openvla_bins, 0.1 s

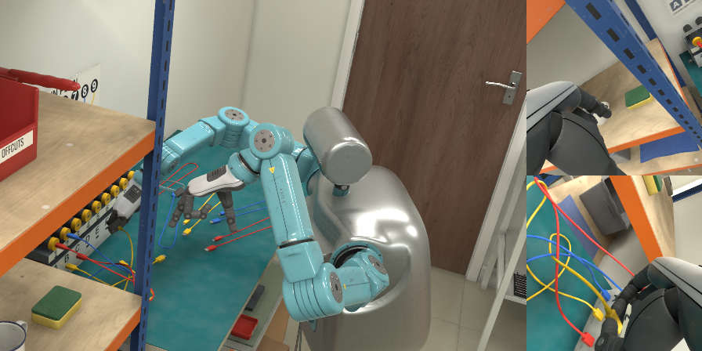R -381 139 1833, -47 69 56, -43 37 -82, 2, tips 19 35 107, 18 57 108, 7 46 63. L -117 95 1374, -14 88 46, 99 9 14, 72, tips 15 12 123, 16 -105 124, 6 -44 74. Base. Camera 1938, 14 -88 -46

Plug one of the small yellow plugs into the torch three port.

118 129 127 129 120 124 0 128 128 128 128 128 128 128 128 128 128 128 128 128 128 128 191 128 128 128 128 128 128 128 128 128 128 128 128
